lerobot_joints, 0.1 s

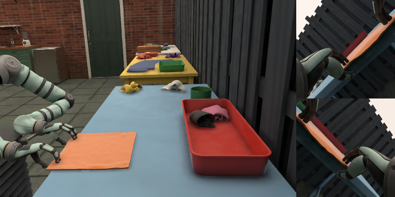R joints 65 38 -101 134 32 -156 170, 407 -83 -2, 67 -1 -74, 74 0 67, 32, tips 13 17 104, 18 61 105, 3 61 106. L joints 51 39 -89 135 9 -136 143, 406 83 -2, 67 0 -74, -74 0 -67, 31, tips 13 -18 104, 18 -61 105, 3 -62 105. Torso joints 166. Base. Camera 780 -773 425, -6 96 -29, 100 5 -4
{"right_j1.pos": 64.7, "right_j2.pos": 38.0, "right_j3.pos": -101.0, "right_j4.pos": 134.2, "right_j5.pos": 32.3, "right_j6.pos": -156.0, "right_j7.pos": 169.9, "right_grip.pos": 39, "right_thumb_x.pos": 12.8, "right_thumb_y.pos": 17.2, "right_thumb_z.pos": 104.3, "right_index_x.pos": 17.6, "right_index_y.pos": 61.2, "right_index_z.pos": 105.3, "right_middle_x.pos": 3.5, "right_middle_y.pos": 61.5, "right_middle_z.pos": 105.5, "left_j1.pos": 51.1, "left_j2.pos": 39.3, "left_j3.pos": -88.9, "left_j4.pos": 134.6, "left_j5.pos": 8.6, "left_j6.pos": -136.5, "left_j7.pos": 142.7, "left_grip.pos": 38, "left_thumb_x.pos": 13.1, "left_thumb_y.pos": -18.0, "left_thumb_z.pos": 104.5, "left_index_x.pos": 18.1, "left_index_y.pos": -61.2, "left_index_z.pos": 105.0, "left_middle_x.pos": 3.2, "left_middle_y.pos": -61.6, "left_middle_z.pos": 105.4, "t1.pos": 165.7, "forward.pos": 0.0, "left.pos": 0.0, "turn_left.pos": 0.0}

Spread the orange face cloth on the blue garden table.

{"right_j1.pos": 64.0, "right_j2.pos": 38.4, "right_j3.pos": -99.8, "right_j4.pos": 134.1, "right_j5.pos": 30.0, "right_j6.pos": -153.3, "right_j7.pos": 166.8, "right_grip.pos": 29, "right_thumb_x.pos": 12.8, "right_thumb_y.pos": 21.2, "right_thumb_z.pos": 104.3, "right_index_x.pos": 17.6, "right_index_y.pos": 56.2, "right_index_z.pos": 105.3, "right_middle_x.pos": 3.5, "right_middle_y.pos": 55.5, "right_middle_z.pos": 105.5, "left_j1.pos": 51.5, "left_j2.pos": 39.5, "left_j3.pos": -88.5, "left_j4.pos": 134.7, "left_j5.pos": 9.1, "left_j6.pos": -136.2, "left_j7.pos": 142.5, "left_grip.pos": 29, "left_thumb_x.pos": 13.1, "left_thumb_y.pos": -22.0, "left_thumb_z.pos": 104.5, "left_index_x.pos": 18.1, "left_index_y.pos": -57.2, "left_index_z.pos": 105.0, "left_middle_x.pos": 3.2, "left_middle_y.pos": -56.9, "left_middle_z.pos": 104.6, "t1.pos": 165.6, "forward.pos": -0.2, "left.pos": 0.0, "turn_left.pos": 0.0}
